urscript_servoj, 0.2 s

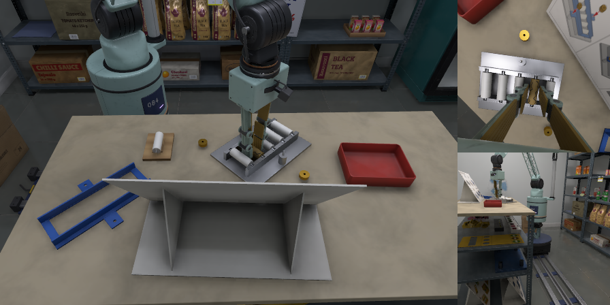R joints 15 32 109 0 39 -2, 718 -185 901, 0 0 -100, -22 -98 0, 31. Torso joints 18. Base. Camera 997 -743 1495, -38 59 -71, 84 55 1
servoj([0.2625, 0.5550, 1.9017, -0.0017, 0.6863, -0.0413])
rq_move(210)
set_torso([0.018])
set_base([0.000, 0.000, 0.0000])

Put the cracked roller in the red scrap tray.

rq_move(229)
set_base([0.000, 0.000, 0.0002])
